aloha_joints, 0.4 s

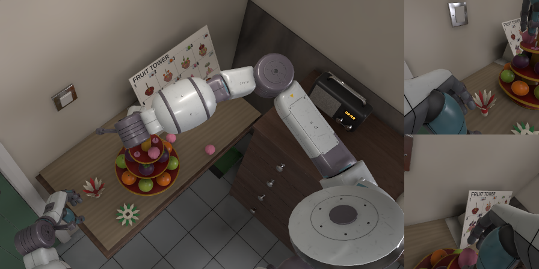R joints 129 11 -106 88 -101 100 -55, 764 57 290, -1 1 -100, 60 -80 -2, 42, tips 21 27 153, 30 89 154, 5 90 155. L joints 67 64 -41 94 99 -63 -1, 720 362 173, -18 -39 -91, -91 42 0, 43, tips 22 -27 153, 30 -90 154, 6 -90 154. Torso joints 491. Base. Camera 193 463 1577, 28 -39 -88, -70 -71 9
[1.178, 1.122, -0.711, 1.635, 1.720, -1.097, -0.009, 0.36, 0.022, -0.027, 0.153, 0.030, -0.090, 0.154, 0.006, -0.090, 0.154, 2.259, 0.197, -1.843, 1.528, -1.767, 1.751, -0.958, 0.35, 0.021, 0.027, 0.153, 0.030, 0.089, 0.154, 0.005, 0.090, 0.155, 0.491, 0.000, 0.000, 0.000]

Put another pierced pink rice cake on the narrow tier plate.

[1.180, 1.120, -0.713, 1.636, 1.717, -1.098, -0.006, 0.36, 0.022, -0.026, 0.153, 0.030, -0.090, 0.154, 0.006, -0.090, 0.154, 2.345, 0.292, -1.797, 1.586, -1.748, 1.762, -1.119, 0.36, 0.021, 0.027, 0.153, 0.030, 0.089, 0.154, 0.005, 0.090, 0.155, 0.491, 0.000, 0.000, 0.000]
